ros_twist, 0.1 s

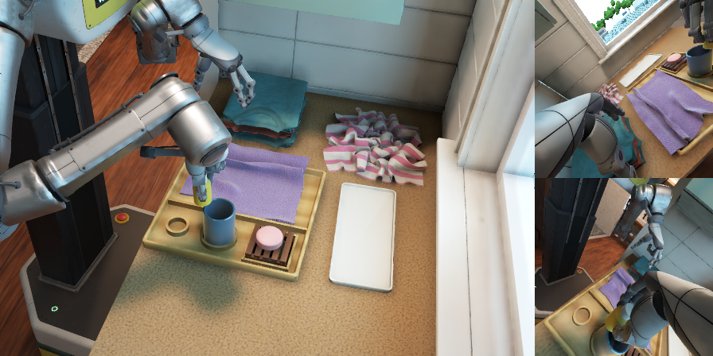R 424 -253 140, 2 -1 -100, -30 95 -1, 26, tips 15 28 134, 26 71 136, 7 69 135, -11 46 61. L 334 43 130, 0 0 -100, -100 0 0, 104, tips 9 10 133, 26 -112 135, 6 -113 135, -11 -43 72. Base. Camera 782 -1023 943, -21 70 -68, 94 33 5

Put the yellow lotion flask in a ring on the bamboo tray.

right_twist: {linear: {x: -0.126, y: -0.009, z: -0.087}, angular: {x: 0.01, y: -0.03, z: 0.11}}
right_gripper: {position: 0.011}
right_thumb: {thumb_x: 0.000, thumb_y: 0.000, thumb_z: 0.000}
right_index: {index_x: 0.000, index_y: 0.000, index_z: 0.000}
right_middle: {middle_x: 0.000, middle_y: 0.000, middle_z: 0.000}
right_ring: {ring_x: 0.000, ring_y: 0.000, ring_z: 0.000}
left_twist: {linear: {x: 0.000, y: 0.000, z: 0.000}, angular: {x: 0.00, y: 0.00, z: 0.00}}
left_gripper: {position: 0.104}
left_thumb: {thumb_x: 0.000, thumb_y: 0.000, thumb_z: 0.000}
left_index: {index_x: 0.000, index_y: 0.000, index_z: 0.000}
left_middle: {middle_x: 0.000, middle_y: 0.000, middle_z: 0.000}
left_ring: {ring_x: 0.000, ring_y: 0.000, ring_z: 0.000}
cmd_vel: {linear: {x: 0.000, y: 0.000}, angular: {z: 0.00}}
